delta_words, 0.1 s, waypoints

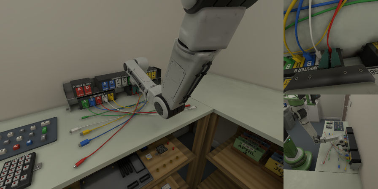R -55 378 816, -21 91 35, -86 0 -51, 11. Base. Camera 419, -1 45 89, 100 3 0

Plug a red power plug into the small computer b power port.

R left 5 away 9 tipleft 1 close 11 B500500500
